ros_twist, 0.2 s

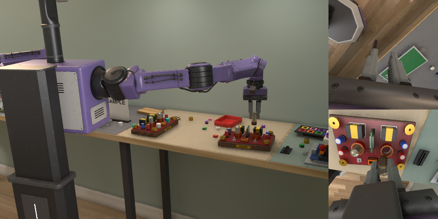R 430 -678 132, 0 1 -100, 22 -98 -1, 19. L 390 290 184, 0 -1 -100, 92 38 -1, 23. Base. Camera -1060 -872 600, 89 36 -28, 36 -93 -5

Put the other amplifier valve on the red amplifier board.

right_twist: {linear: {x: 0.000, y: -0.003, z: -0.080}, angular: {x: 0.01, y: 0.00, z: -0.01}}
right_gripper: {position: 0.000}
left_twist: {linear: {x: 0.000, y: 0.000, z: 0.000}, angular: {x: 0.00, y: 0.00, z: 0.00}}
left_gripper: {position: 0.023}
cmd_vel: {linear: {x: 0.000, y: 0.000}, angular: {z: 0.00}}
